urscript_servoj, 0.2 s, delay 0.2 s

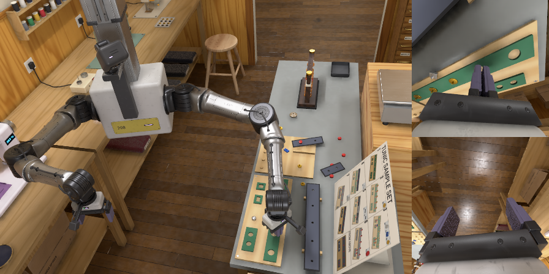R joints 98 21 -87 83 97 -97 62, 576 -71 237, 0 0 -100, 0 -100 0, 94. L joints 97 60 -119 68 102 -71 39, 563 547 53, 0 0 -100, 56 -83 0, 3. Torso joints 236. Base. Camera 1348 426 1243, -74 -8 -66, 1 99 -12
servoj([1.7160, 0.3722, -1.5227, 1.4421, 1.6922, -1.6878, 1.0807]) # right
rq_move(0) # right
servoj([1.6974, 1.0450, -2.0691, 1.1862, 1.7874, -1.2372, 0.6878]) # left
rq_move(247) # left
set_torso([0.236])
set_base([0.000, 0.000, 0.0000])

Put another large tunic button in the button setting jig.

servoj([1.6741, 1.0419, -2.0657, 1.1790, 1.7862, -1.2180, 0.6849]) # left
rq_move(255) # left
